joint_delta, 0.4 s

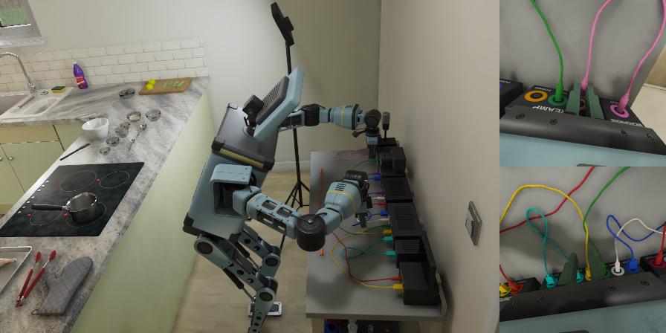R joints 110 39 -81 103 78 -91 63, 529 -177 94, 13 0 -99, 0 100 0, 20. L joints 105 44 -77 62 81 -92 16, 612 402 45, -4 0 -100, 1 100 0, 11. Torso joints 397. Base. Camera 411 -1521 1239, -18 83 -53, 98 14 -13

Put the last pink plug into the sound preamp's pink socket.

R500500500499500500500500 L498508503516497508508489 B500500500
